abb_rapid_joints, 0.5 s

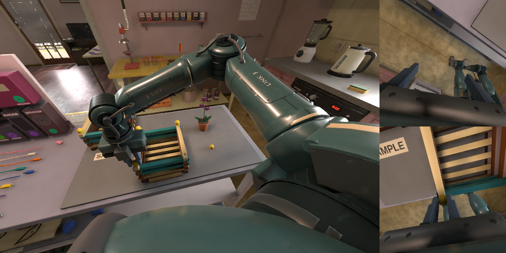R joints 104 16 -106 104 -80 75 103, 390 -6 140, 0 0 -100, -31 -95 0, 20. L joints 140 92 -130 132 -84 99 -139, 297 358 190, -1 0 -100, -1 -100 0, 110. Torso joints 430. Base. Head -31 43. Camera 100 -43 513, 62 -38 -68, -52 -85 0
T_ROB_R: MoveAbsJ [104.0,15.6,-106.4,104.0,-79.6,74.7,103.1], vmax, fine, tool0;
T_ROB_R: g_MoveTo 19.5;
T_ROB_L: MoveAbsJ [140.3,91.7,-129.9,132.3,-83.7,98.9,-138.7], vmax, fine, tool0;
T_ROB_L: g_MoveTo 110.0;
Set_torso [430.2];
Set_base [0.0,0.0,0.0];
Set_head [-31.4,43.0];

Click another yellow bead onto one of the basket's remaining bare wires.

T_ROB_R: MoveAbsJ [103.9,15.6,-106.6,104.0,-79.8,74.6,103.1], vmax, fine, tool0;
T_ROB_R: g_MoveTo 33.5;
T_ROB_L: MoveAbsJ [140.3,91.7,-129.9,132.4,-83.7,98.9,-138.7], vmax, fine, tool0;
Set_base [0.1,0.2,0.0];
Set_head [-31.5,43.0];
